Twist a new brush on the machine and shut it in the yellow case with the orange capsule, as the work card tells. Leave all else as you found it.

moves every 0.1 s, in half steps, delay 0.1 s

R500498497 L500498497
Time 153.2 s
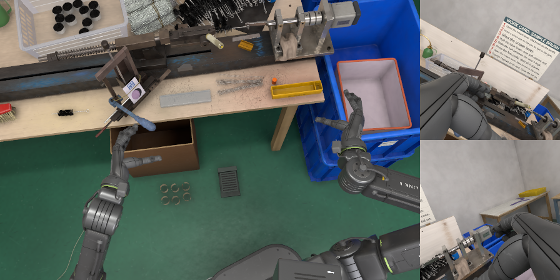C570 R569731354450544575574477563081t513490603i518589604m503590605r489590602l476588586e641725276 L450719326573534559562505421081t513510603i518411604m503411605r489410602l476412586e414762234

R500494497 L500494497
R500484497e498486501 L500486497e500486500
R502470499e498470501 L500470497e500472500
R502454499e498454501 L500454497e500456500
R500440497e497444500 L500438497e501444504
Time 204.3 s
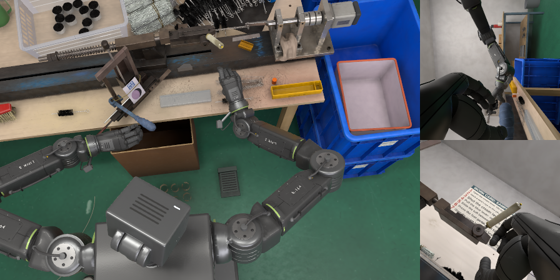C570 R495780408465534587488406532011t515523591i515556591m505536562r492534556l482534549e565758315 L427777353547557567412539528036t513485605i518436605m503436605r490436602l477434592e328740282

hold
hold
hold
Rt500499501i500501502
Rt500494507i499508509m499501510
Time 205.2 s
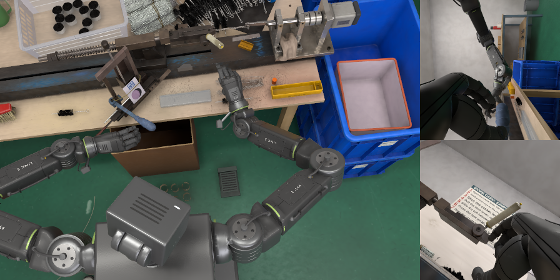C570 R495780408465534587488406532055t515502604i516581606m504557600r492534556l482534549e565757315 L426777353547558567412538529036t513485605i518436605m503436605r490436602l477434592e328739282

Ri504505499m501522502
Ri503503499m501509499
hold
Rt500503501i500499500m500500499l501499501 Lt500499500m500501500r500501500
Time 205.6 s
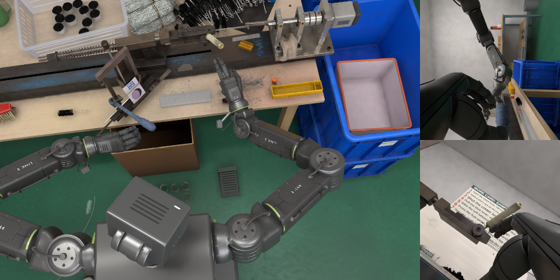C570 R495780408465534587488406532081t513490603i520588605m505589606r492534556l482534549e565757315 L426777353547558567412538529036t513485605i518436605m503436605r490436602l477434592e328739282

R491502494500498500500t500512502i500493501m500493500 Lt500495500i500504500m500505500r500505500l500504500
R484504492500494500500t500517501i500489500m500488500
R472508488499490498500m500487500 Li500504500
R462512485499486498500t500511500m500488500 Lt500492499i500503500l500502500
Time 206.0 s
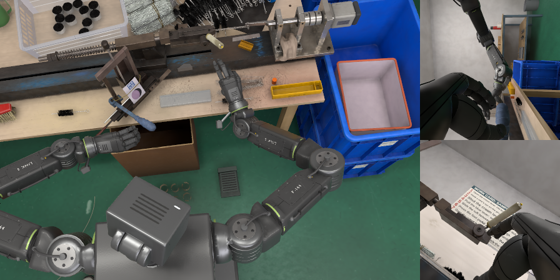C570 R494780407464534587487406531064t513503605i519577607m505581605r492534556l482533550e564757315 L426777353547558567412538529028t513481605i518440605m503441605r490440602l477437592e328739282

R454516484499482498500t500511500i500494499m500488500 Lt499500500i500499500l500500499
R453518482499480498500t500515500i500489500m500488500 Li500501500l500501500
R450518482496480498500i500488500m500488500
R450516482496480498500t500503500i500488500m500489500 Lt500501500i500501500
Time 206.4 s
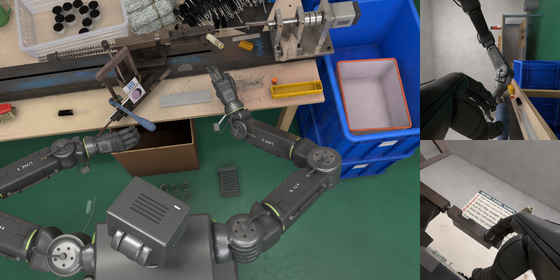C570 R487783405456535583483406531037t513517605i520568605m505566605r492534556l483533550e563759317 L426777353547558567412538529026t512479604i518441605m504441605r490441602l477438592e328739282

R449516480496480498500t500502500i500495500m500495500
R450516482499480498500t500502500i500495500m500496500
R449518480499480498500t500506499i500497499m500497499l500500499e475508523
R450518482499480498500t500499500i500499500m500499500e475506523
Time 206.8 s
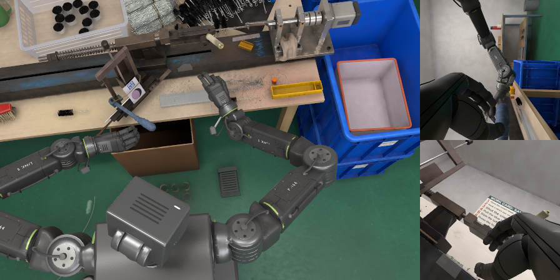C570 R479786403447537577479407530025t513521605i520559605m505557605r492534556l483533550e560760319 L426777353547558567412538529026t512480604i518442605m504441605r490441602l477439592e328739282

R450516482496480498500t500505499i500497500m500497499e473506524
R450516482496478498500t502517494i499491498m500492497r500500498l500500499e473506524
R451516486496480498500t500499500i500499500m500501500r500499500l500500501e471504525
R450514489499482498500l500500501
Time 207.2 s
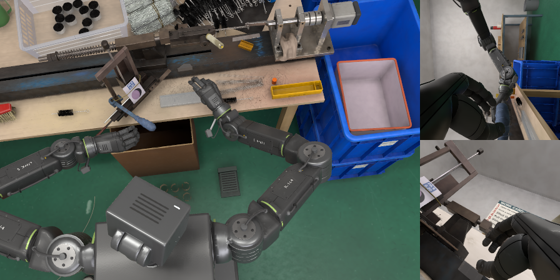C570 R471789400439539569474408529008t514532602i519553604m505552603r492534555l482533549e557760322 L426777353547558567412538529026t512480604i518442605m504441605r490441602l477439592e328739282

R450510499499488498500t499490503m500505502r500500501
R451508508499492498500
R453504517
R455502523500498500500
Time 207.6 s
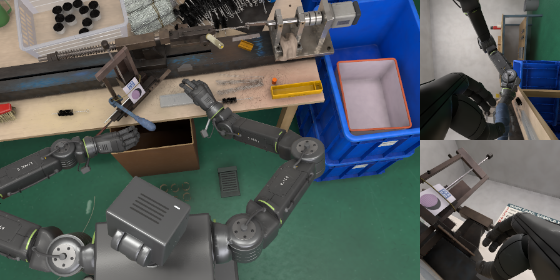C570 R464791401435540564472408528022t513522604i520557605m505557605r492534556l482533550e552761326 L426777353547558567412538529026t512480604i518442605m504441605r490441602l477439592e328739282

R459500522
R467498519
R478498511500500500500
hold
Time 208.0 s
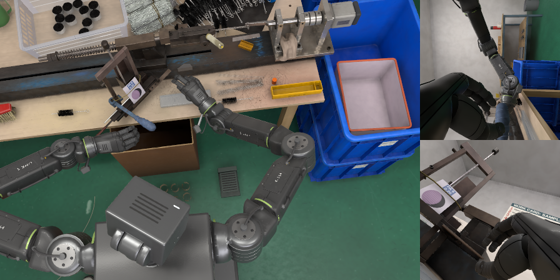C570 R458791405434540564471408528022t513522604i520557605m505557605r492534556l482533550e547763330 L426777353547558567412539529026t512480604i518442605m504441605r490441602l477439592e328739282

R493498497
hold
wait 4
L493502497
hold
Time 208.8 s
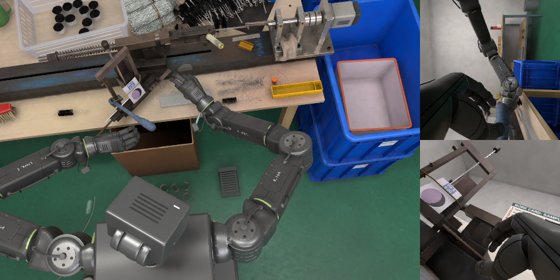C570 R457791406434540564471408528022t513522605i520557605m505557605r492534556l482533550e546763330 L426777353547558567412539529026t512480604i518442605m504441605r490441602l477439592e328739282

hold
hold
L503508508
L511514519
L523522535500498500500
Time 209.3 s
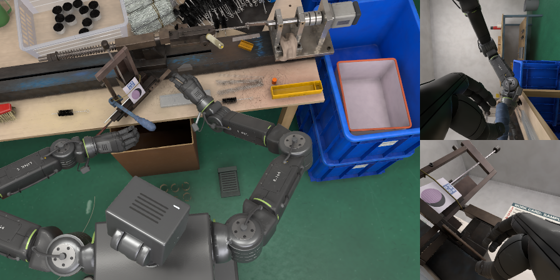C570 R457791406434540564471408528022t513522605i520557605m505557605r492534556l482533550e546763330 L426778353547558567412538529026t512480604i518442605m504441605r490441602l477439592e328740283

L531524547500494500500
L540520552500488500500
L545512556500480500500
L543506560500474500500
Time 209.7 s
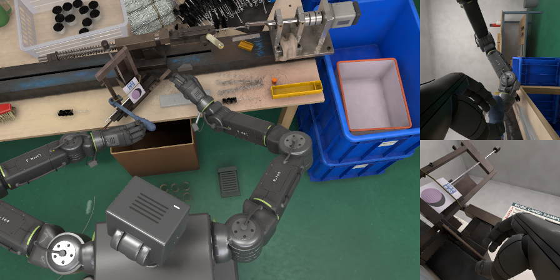C570 R457791406434540564471408528022t513522605i520557605m505557605r492534556l482533550e546763330 L432781361545558568411538525026t512480604i518442605m503441605r490441602l477439592e333743293

L540504562500470500500
L531504557500472500500
L521504546502476499500m500498502
L511504529
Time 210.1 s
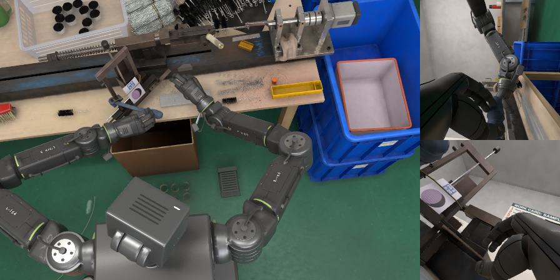C570 R457790405434540564471408528022t513522605i520557605m505557605r492534556l482533550e546763330 L438781371534558574408538512024t512480604i518442605m504444603r490441602l477439592e337747301

L503506518
L500506507500496500500m499495503
hold
Lm499494503
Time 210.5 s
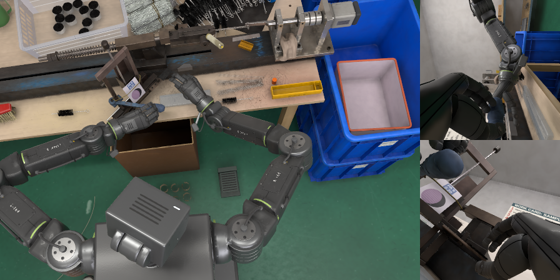C570 R457790406434540564471408528022t513522605i520557605m505557605r492534556l482533550e546763330 L439781374531557576408539508024t513480604i518442605m503444604r490441602l477439592e338749302

hold
Lm500493503
hold
L495506496500502500500m500492503
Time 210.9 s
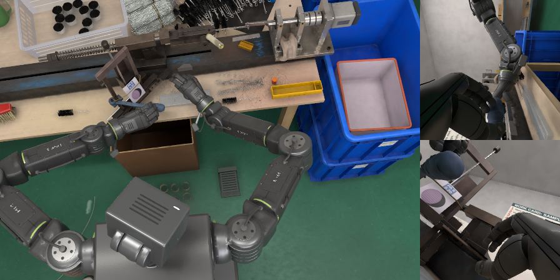C570 R457790406434540564471408528022t513522605i520557605m505557605r492534556l482533550e546763330 L439781374531558576408539508025t513480604i518442605m503443604r490441602l477439592e338749303

L489506485500506500500m500492503
L482506468500514500500m500493503
L473504453498520501500
L464504442498526501500
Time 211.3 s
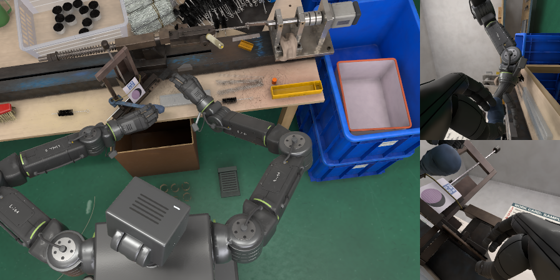C570 R457791406434540564471408528022t513522605i520557605m505557605r492534556l482533550e546763330 L438781371534557575409539512027t513480604i518442605m503439606r490441602l477439592e336747299

L456504438498526501500m500497502
L455506444497524500500m500499501
L461506452497520500500
L471506467497514500500m500502499
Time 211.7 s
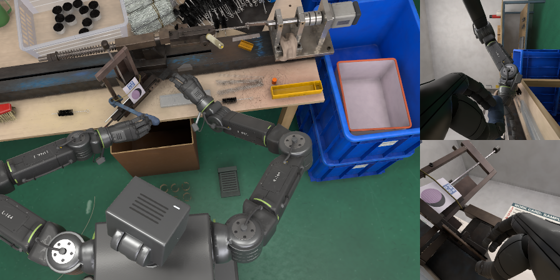C570 R457791406434540564471408528022t513522605i520557605m505557605r492534556l482533550e546763330 L432780361544557569411539524028t513480604i518442605m503436607r490441602l477439592e332743291

Lm500503499
L490504490500504500500m500503499
Lm500503499
Lm500502499
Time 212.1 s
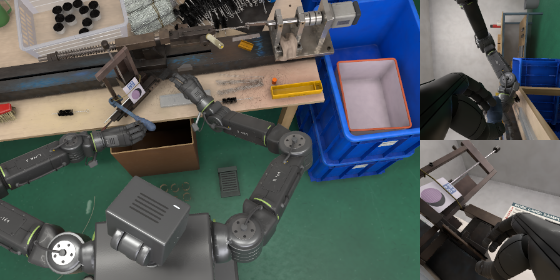C570 R457791406434540564471408528022t513522605i520557605m505557605r492534556l482533550e546763330 L430781359547558567412539528027t513480604i518442605m503439606r490441602l477439592e331742289

hold
hold
L496502498
R493500497 L506494501500498500500
R490500500 L520480508503494500500
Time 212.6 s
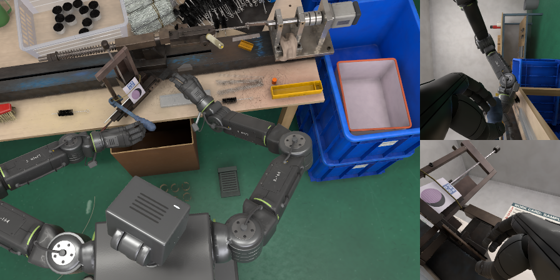C570 R457791406434540564471408528022t513522605i520557605m505557605r492534556l482533550e546763330 L430781358547558567412539528026t513480604i518442605m503441606r490441602l477439592e331742289

R485500506 L547460518507488500500
R478500511 L571438527510482497500
R473498514 L590424536512478496500
R470498517 L600420544514476495500
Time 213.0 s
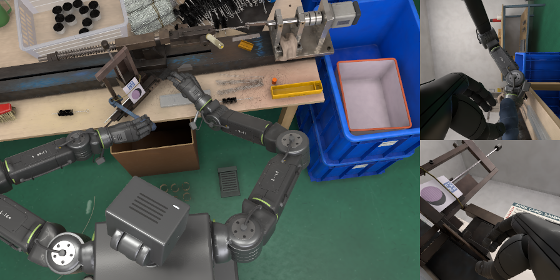C570 R454791408434540564471408528022t513522605i520557605m505557605r492534556l482533550e543763331 L439772363542555573410538523026t513480604i518442605m503441606r490441602l477439592e335741297

R472500515 L605428553515478497500
R477500512 L607438563515478497500
R482500506 L607450573515480497500
L608462582516480496500
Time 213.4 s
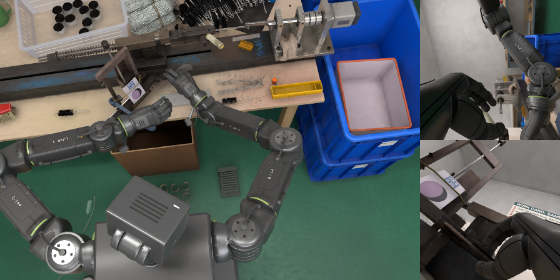C570 R451791411434540564471408528022t513522605i520557605m505557605r492534556l482533550e539764333 L456762374533549581409538514026t513480604i518442605m503441606r490441602l477439592e348739314

L609470587516482496500e645512605
L609474589516482496500
L599476584514482495500
L582480569512486496500
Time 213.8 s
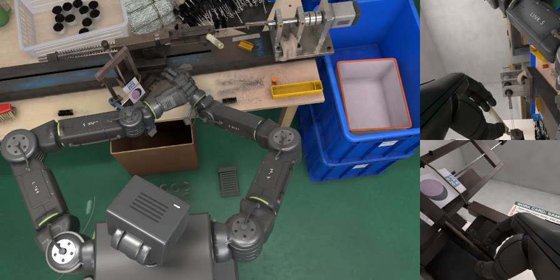C570 R450791411434540564471408528022t513522605i520557605m505557605r492534556l482533550e539764334 L474757389525542587408539508026t513480604i518442605m503441606r490441602l477439592e366741327

L557486548510490497500
L530494525506494498500
hold
L500500500
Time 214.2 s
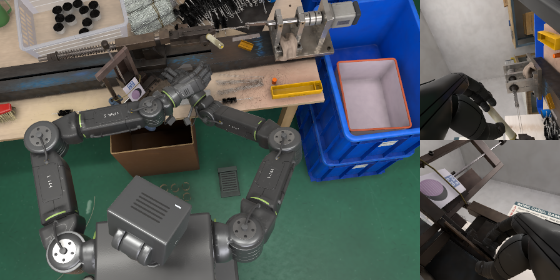C570 R450791411434540564471408528022t513522605i520557605m505557605r492534556l482533550e539764334 L481755395522538590408539506026t513480604i518442605m503441606r490441602l477439592e375742331

hold
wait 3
L499500496
hold
hold
